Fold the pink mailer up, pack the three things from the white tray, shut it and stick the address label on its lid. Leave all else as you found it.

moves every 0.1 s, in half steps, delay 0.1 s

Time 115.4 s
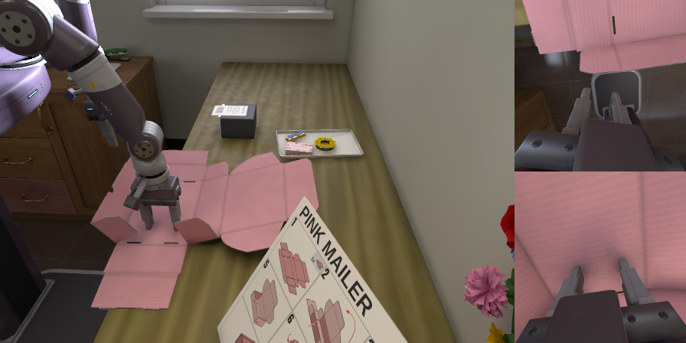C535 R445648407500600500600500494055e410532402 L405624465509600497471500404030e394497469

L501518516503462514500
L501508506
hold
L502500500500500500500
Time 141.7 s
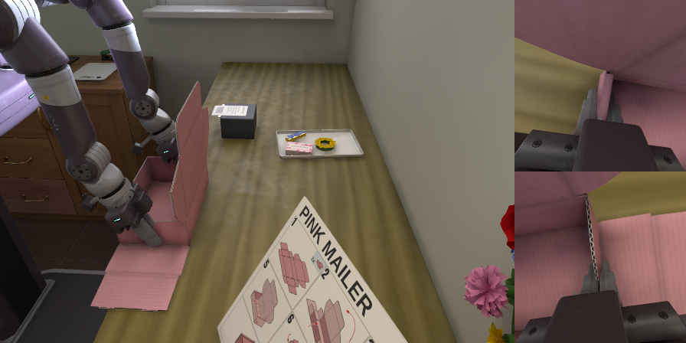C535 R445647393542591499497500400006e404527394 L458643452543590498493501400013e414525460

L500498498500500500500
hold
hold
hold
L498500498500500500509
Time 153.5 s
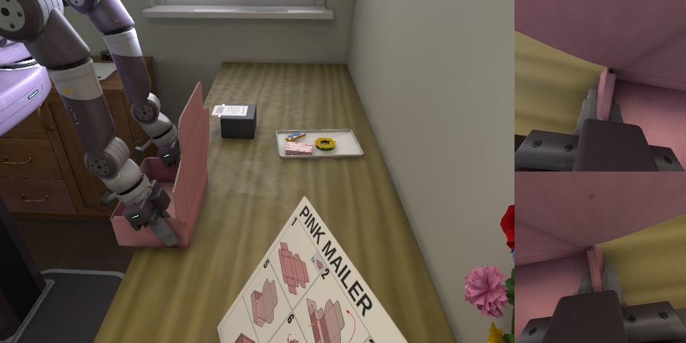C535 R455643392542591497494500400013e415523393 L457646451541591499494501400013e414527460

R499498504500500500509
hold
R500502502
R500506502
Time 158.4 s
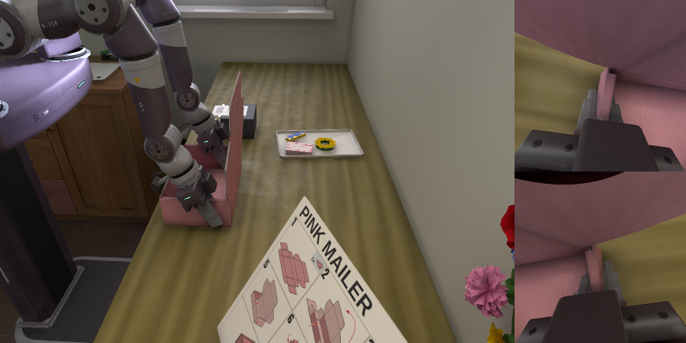C535 R478645408542591498494500400013e438525410 L480646468541591498494501400013e436527477

hold
hold
hold
R498498500500500500529 L498498500500500500540
L498498500500500500540
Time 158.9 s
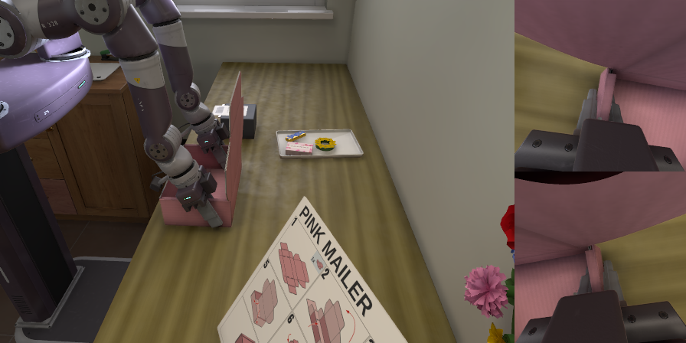C535 R478645408542591498494500400013e438525410 L480646468540591498494501400013e436527477

R498498500 L498498500500500500540
L500502500500500500525
hold
R498498500500500500483
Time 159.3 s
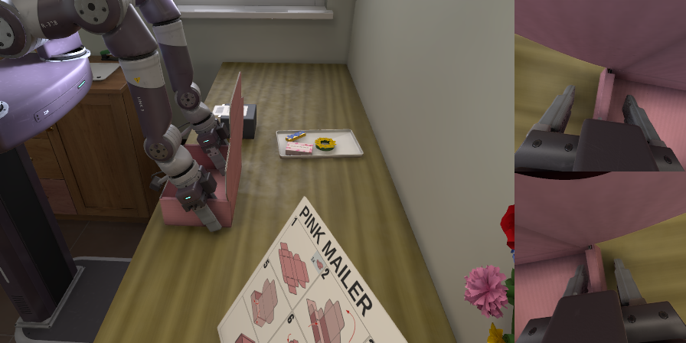C535 R478645408541591498494500400042e438525409 L480645468540592498494501400074e436526477

hold
R500498500500500500511
R498492500 L496492501
R492482500 L492484502
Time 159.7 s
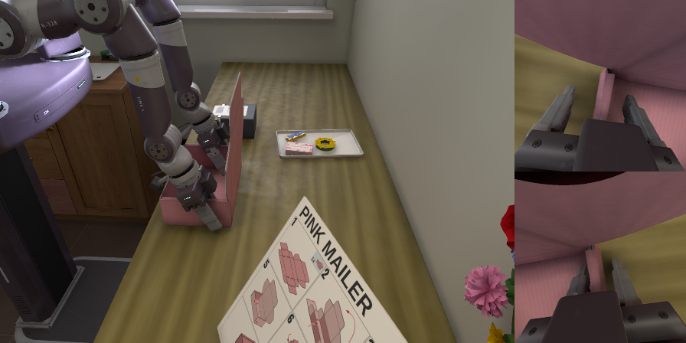C535 R478645408541591498494500400036e438525409 L480645468540592498494501400074e436527477

R480458500 L480458502498500498500
R465428499 L466424505496502499500
R454412497 L460406516493502504500
R447412492502500502500 L461406530487502509500
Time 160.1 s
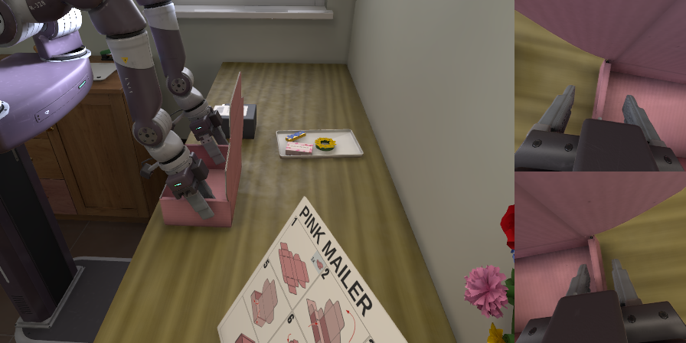C535 R473634408542591498494500400036e434515409 L475633469540591495493498400074e432517478

R439430480501500504500 L477430558493502514500
R425454464497500507500 L498460590506500521500
R416468458493500507500 L514476607513498526500
R413474455493500507500 L523480610512498526500
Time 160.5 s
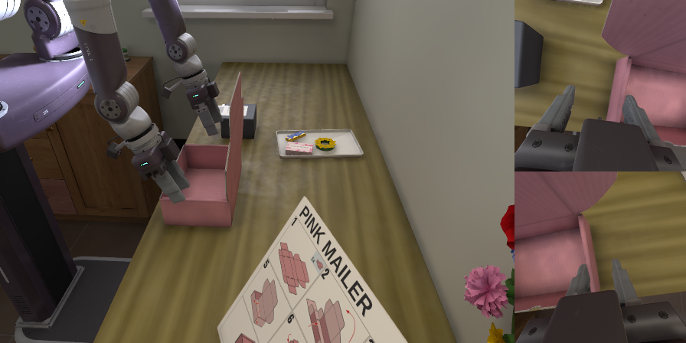C535 R458620402539592497494500400036e424500405 L471620483529596494493496400074e426503491

R411474453493502507500 L539482602508498517500
R409472453494504509500 L563484587507498505500
R432480467 L581492567505498495500
R468492484 L596498550503498487500
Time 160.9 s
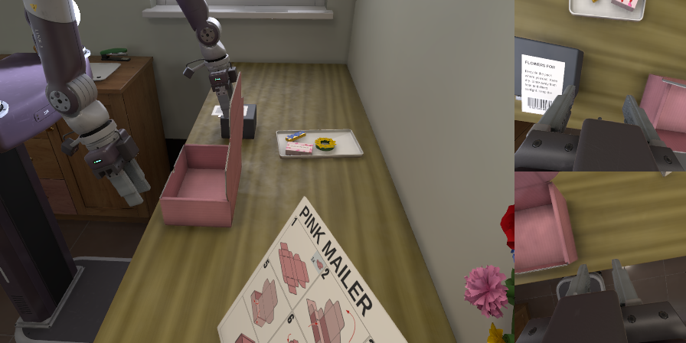C535 R440614393534594493493495400036e416492398 L483617502520598499494500400074e429504502

L602508538503496483500
L603518536503492483500
Re481502508 L599528535499488486500e524538507
L596534531497484486500
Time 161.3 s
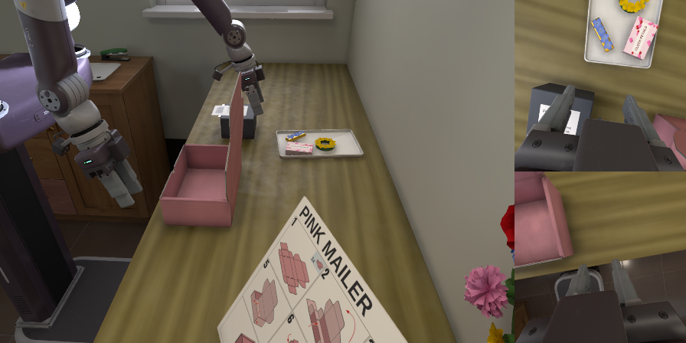C535 R438614392534594493493495400036e414490397 L505620511530595501498502400074e437515507

R494498501 L572530524496486491500
L533512512
hold
hold
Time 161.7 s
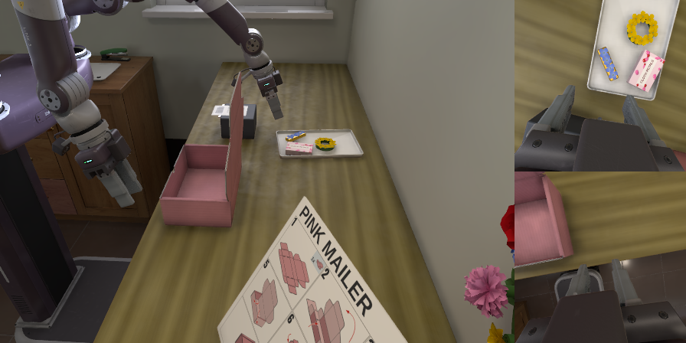C535 R438614392534594493493495400036e412490397 L517625514534594502505500400074e444527510

hold
hold
B501499500
B510496500
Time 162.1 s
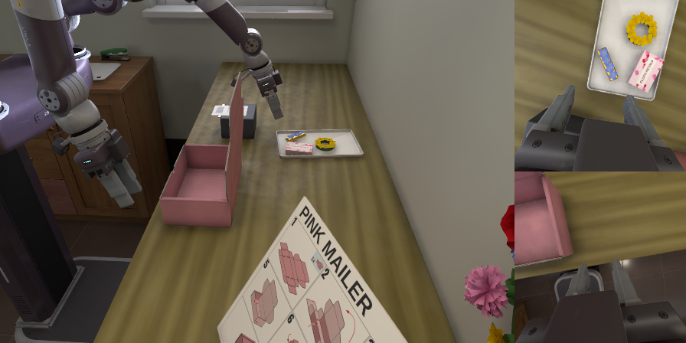C535 R438614392534594493493495400036e412491397 L517625514534594502505500400074e444527510

B523491499
B536486499
B544482499
B546481499
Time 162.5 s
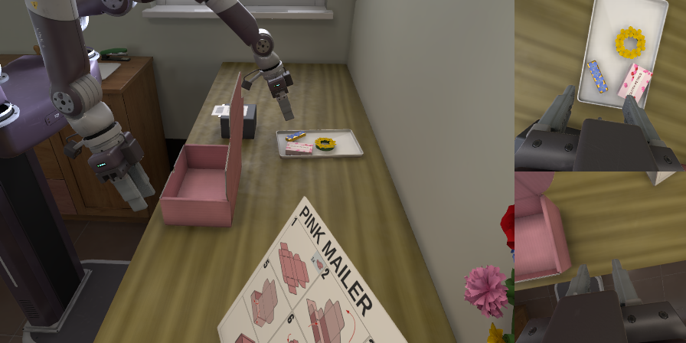C535 R448614387534594493493495400036e421491393 L528625509535594501505500400074e453527505

B541483499
L492494502 B531488499
B516494500
hold
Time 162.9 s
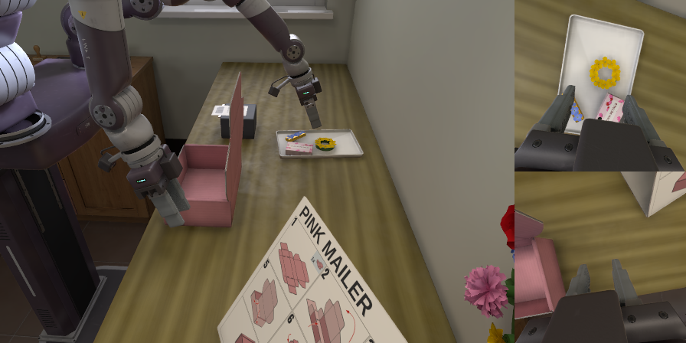C535 R465615378533594493492495400036e437490385 L545626500534594502505500400074e470526497

hold
hold
hold
hold
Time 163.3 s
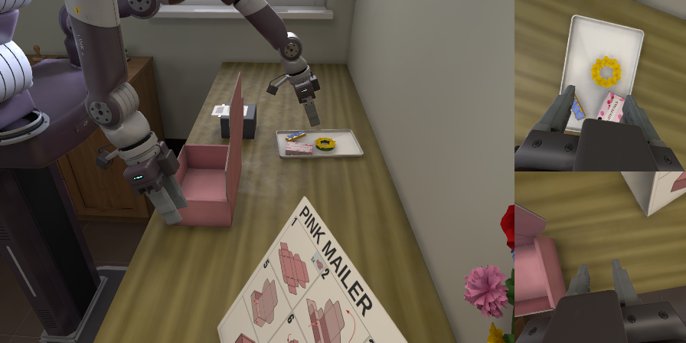C535 R464614379534594493492495400036e438490384 L544625501535594502505500400074e471526496

hold
hold
hold
hold
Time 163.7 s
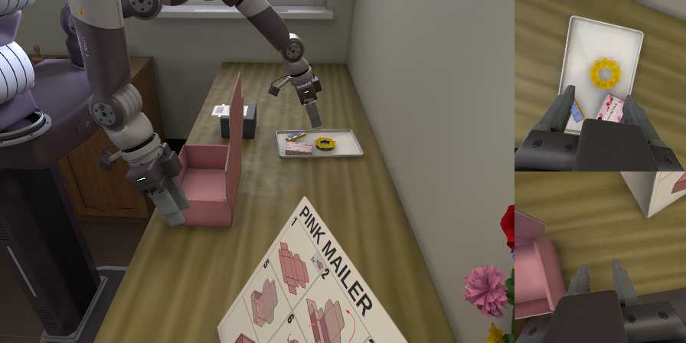C535 R465614379534594493492495400036e439491384 L545625501534594502505500400074e471527496

L502504500
L519532494
L534562489500502498500
L537572490
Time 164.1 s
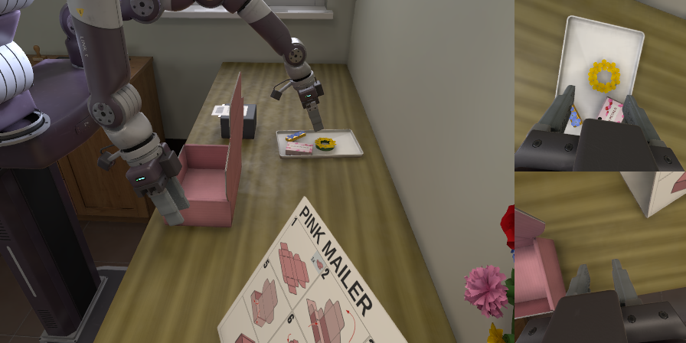C535 R465614379534594493492495400036e439491384 L547630500534594502505500400074e472531496

L531568493
L522550497501500496500
L514534499
L506516501
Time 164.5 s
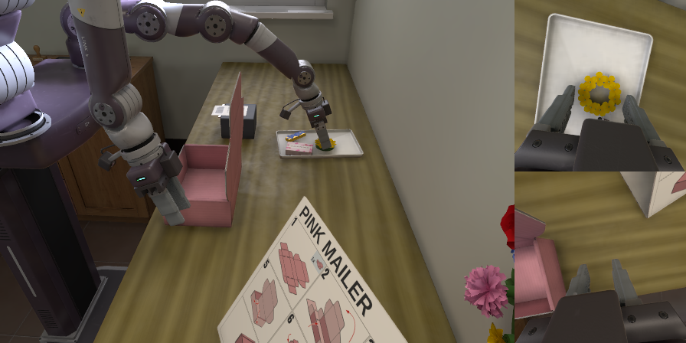C535 R465614379534594493492495400036e439490384 L554644499535593502504500400074e474551495

hold
L498498500
hold
L498498500500500500497
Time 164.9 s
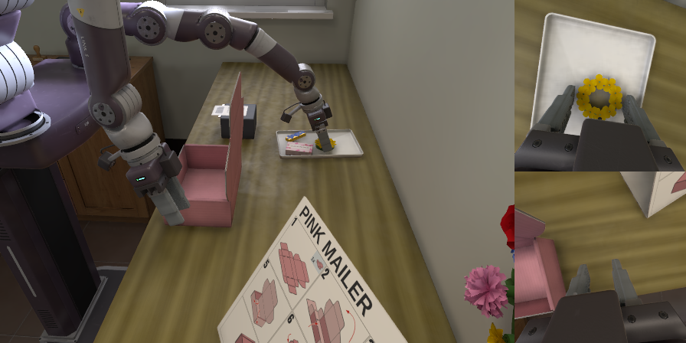C535 R465614379534594493492495400036e439491384 L555645499536593502504500400074e474556495

L498496500500500500496
hold
L498498498500500500497
hold
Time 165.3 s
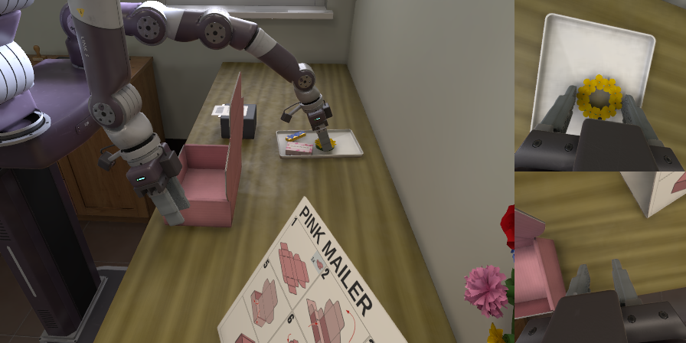C535 R465614379534594493492495400036e439491384 L555645499536593502504500400067e474556495

L496498501500500500497
hold
L498496500500500500497
hold
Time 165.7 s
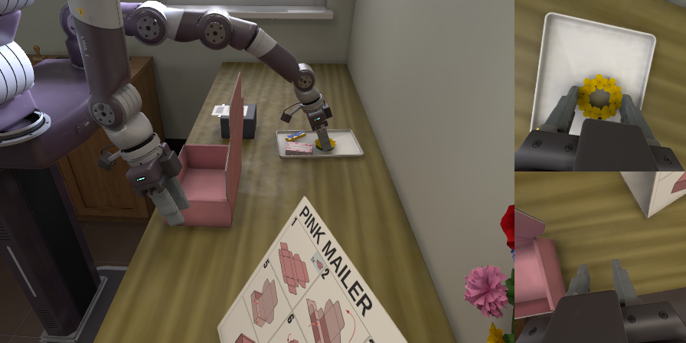C535 R465614379534594493492495400036e439491384 L555645499536593502504500400064e474556495

L498498500500500500497
hold
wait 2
L496498499
hold
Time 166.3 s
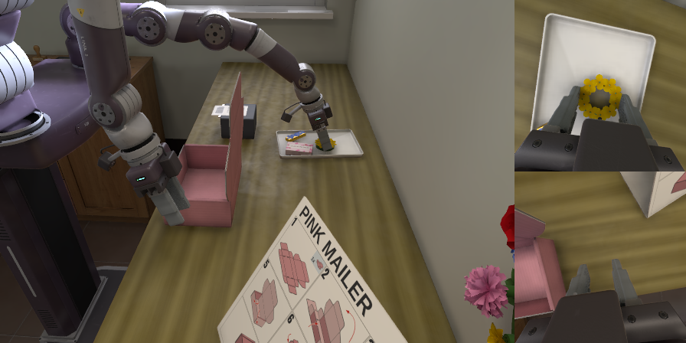C535 R465614379534594493492495400036e439491384 L555645499536593502504500400060e474556495

hold
hold
L498498500
L496490501
L486450501
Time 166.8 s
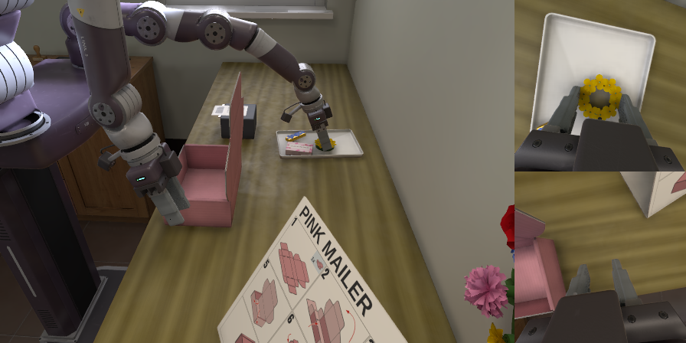C535 R465614379534594493492495400036e439491384 L555645498536593502504500400060e474556495

L467408501
L436408505501502506500
L409434513502504512500
L393458518501504516500
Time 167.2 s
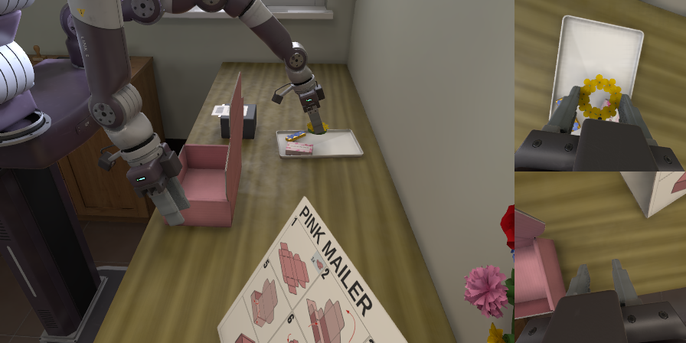C535 R465614379534594493492495400036e439491384 L545629499534594502503501400060e473533495

L384474520502502518500
L382482521502502518500
L382482521500502518500
L381482517500502518500
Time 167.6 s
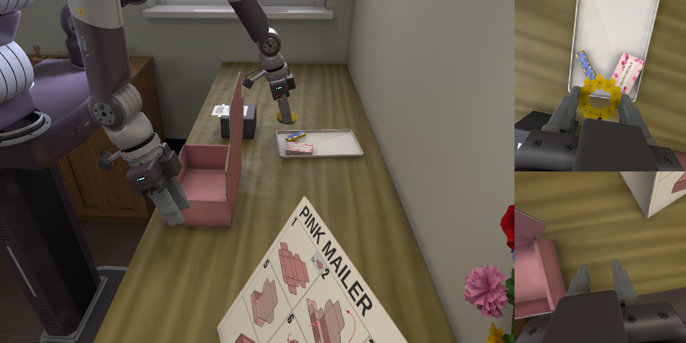C535 R465614379534594493492495400036e439491384 L520624504523597502501502400060e465514498

L378482511500502518500
L379484497499502516500
L382484482499500515500
L385484467499500513500
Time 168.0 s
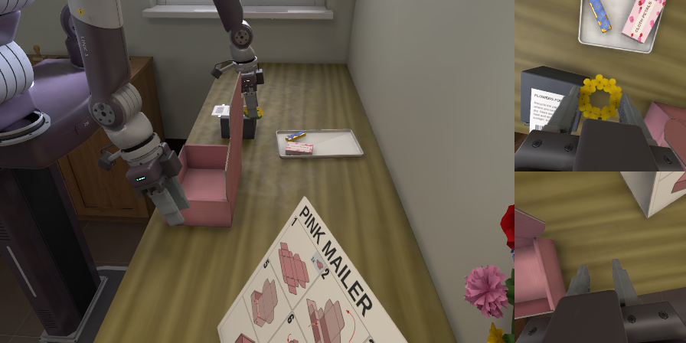C535 R465614379534594493492495400036e439491384 L494620505512599502500502400060e457502500

L390486452498502511500
L397488436497506507500
L410490423498508502500
L437496405497510496500
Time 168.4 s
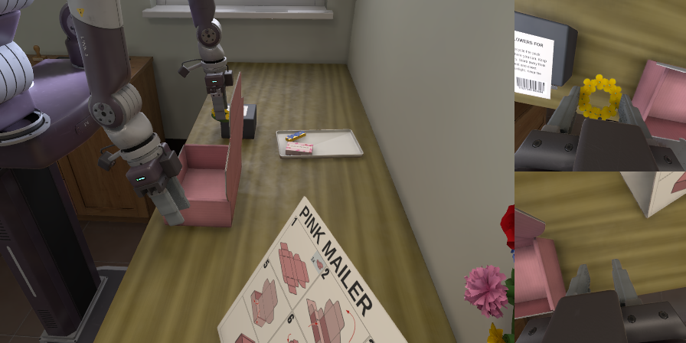C535 R465614379534594493492495400036e439491384 L471617493507600500497501400060e449493494

L467500390496512491500
L491502381493510487500
L506502374489508486500
L513504375487506486500
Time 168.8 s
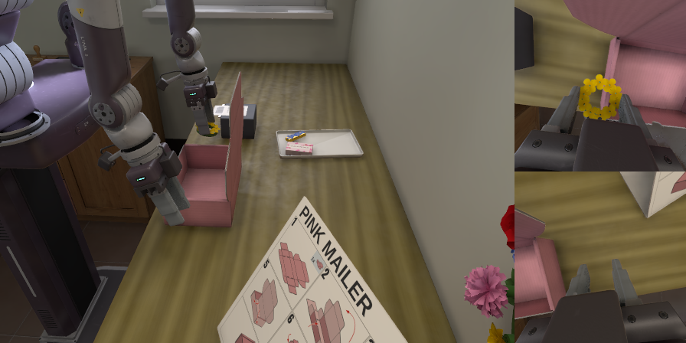C535 R465614379534594493492495400036e439491384 L466617470515599497490498401060e445492478

L513506377485504487500
L513504377481500488500
L513506379479498488500
L512518383480496490500
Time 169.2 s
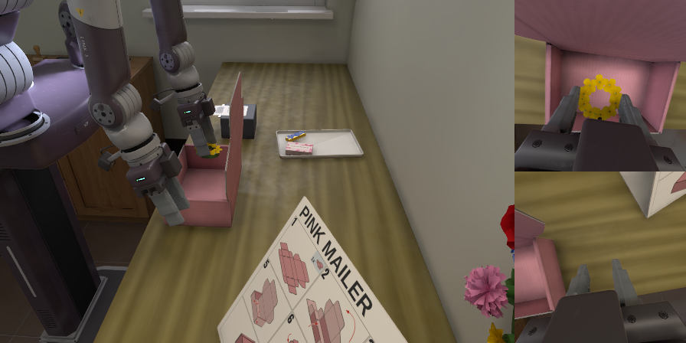C535 R465614378534594493492495400036e439491384 L470619444524596486488489401060e442495463

L511536398480496494500
L510568432485496497500
L508592468
L504584489
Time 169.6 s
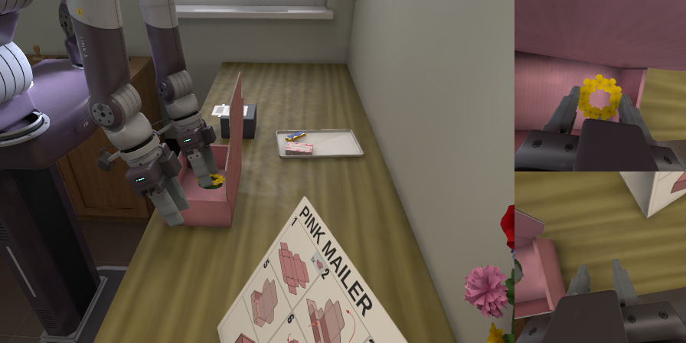C535 R465614378534594493492495400036e439491384 L472631426528593477491479403060e444506450

L502560498
L498538500
L498524500
L500512500
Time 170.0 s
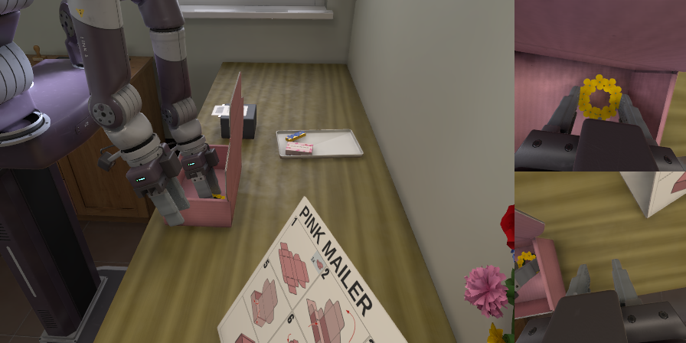C535 R465614378534594493492495400036e439491384 L473643425529593477491478403060e449520445

hold
L498500502500500498497
hold
L498498500500500500497
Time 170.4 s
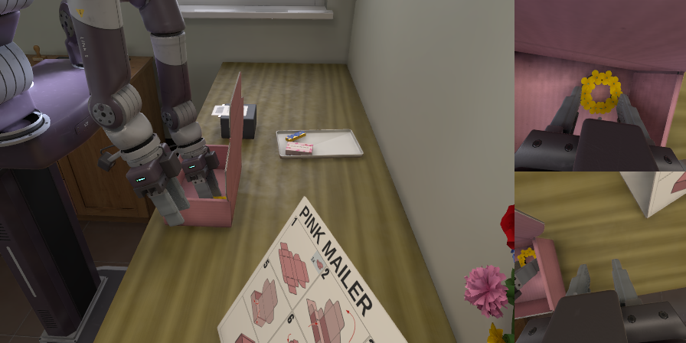C535 R465614378534594493492495400036e439491384 L473644425529593476490478403055e449522445

hold
L498498502500500500497
L498498502
L498498500500500500497
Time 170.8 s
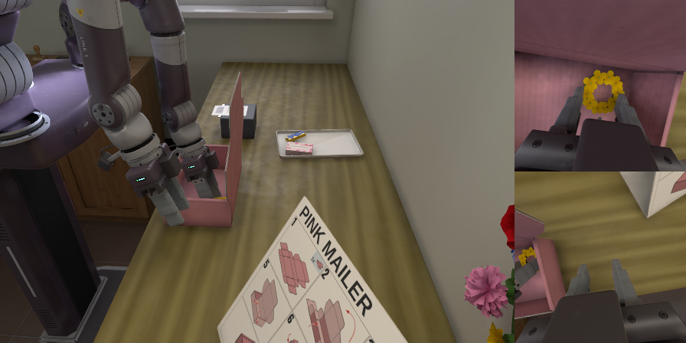C535 R465614378534594493492495400036e439491384 L473644425529593477491478403049e449522445

hold
L498498500500500500497
hold
L498498502500500500497
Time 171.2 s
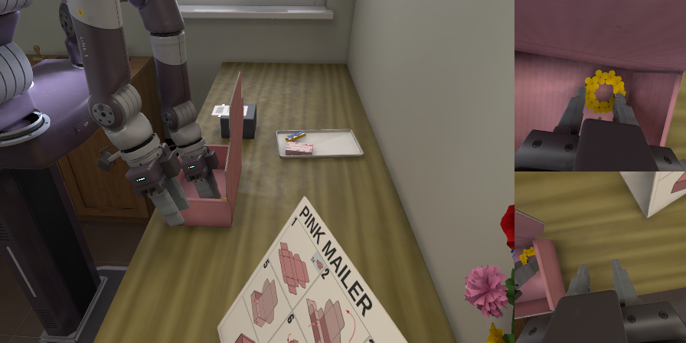C535 R465614378534594493492495400036e439491384 L473644425529593477491479403043e449522444

hold
L498500502500500500497
hold
L500498502500500500497
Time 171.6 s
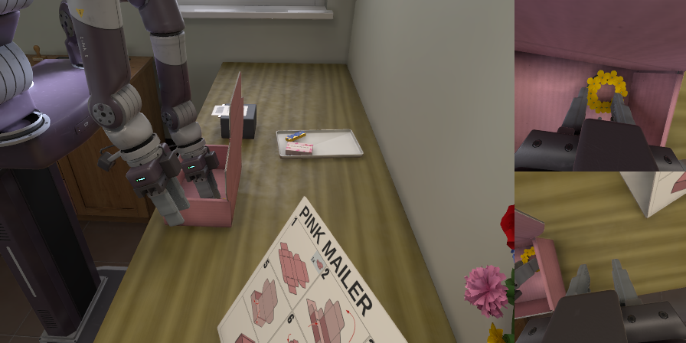C535 R465614378534594493492495400036e439491384 L473644425529593477491479403037e449522445

hold
L498500500500500498497
hold
L498498500500500500497
